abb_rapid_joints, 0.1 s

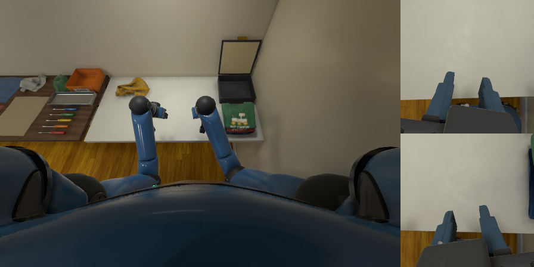R joints -30 15 116 -9 -106 16, 514 -3 191, 43 8 -90, 18 -98 0, 34. L joints 2 7 127 6 -108 -9, 513 209 191, 43 -8 -90, -17 -99 0, 37. Torso joints 670. Base. Head 0 63. Camera 93 -3 796, 46 0 -89, 0 -100 0
T_ROB_R: MoveAbsJ [-30.3,14.5,116.4,-8.9,-106.0,15.6], vmax, fine, tool0;
T_ROB_R: g_MoveTo 34.4;
T_ROB_L: MoveAbsJ [2.1,7.3,126.5,5.8,-108.5,-8.9], vmax, fine, tool0;
T_ROB_L: g_MoveTo 36.7;
Set_torso [670.0];
Set_base [0.0,0.0,0.0];
Set_head [0.1,62.9];

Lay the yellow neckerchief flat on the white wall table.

T_ROB_R: MoveAbsJ [-30.1,14.4,116.5,-8.8,-106.0,15.5], vmax, fine, tool0;
T_ROB_L: MoveAbsJ [1.9,7.3,126.6,5.7,-108.5,-8.8], vmax, fine, tool0;
Set_base [0.0,45.7,0.0];
